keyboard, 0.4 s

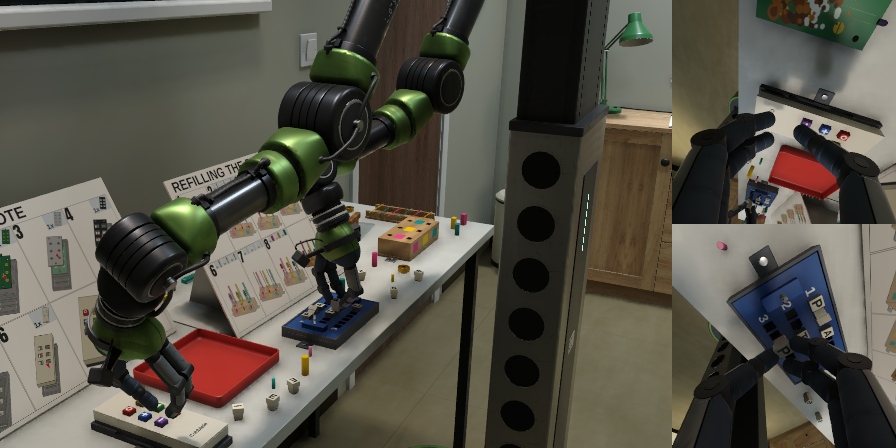R 11 533 1209, 4 96 26, -63 -18 75, 6, tips 0 -14 145, 12 14 147, -12 5 145. L -217 512 833, 25 94 23, -93 17 32, 18, tips 0 18 146, 12 -17 147, -12 -17 147. Base. Camera 604, 0 31 95, 100 -1 0

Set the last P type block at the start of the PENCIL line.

R> f9 s2 e1 x6
